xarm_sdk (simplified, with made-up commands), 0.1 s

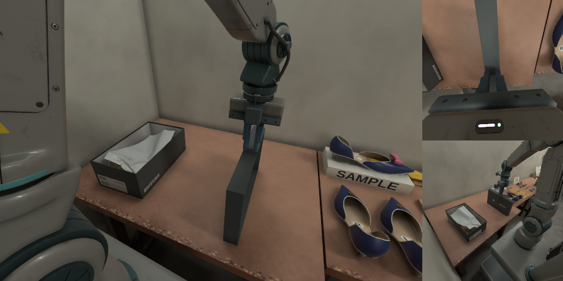R 445 -136 191, -1 0 -100, 8 -100 -1, 13. Base. Camera 43 -219 449, 77 37 -52, 44 -90 1
arm.set_servo_cartesian([444.5, -136.0, 191.1, -179.7, 0.5, 4.7])
arm.set_gripper_position(101)
base.move(0.0, 0.0, 0.0)

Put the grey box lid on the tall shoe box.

arm.set_servo_cartesian([444.5, -135.9, 185.0, -179.7, 0.4, 4.7])
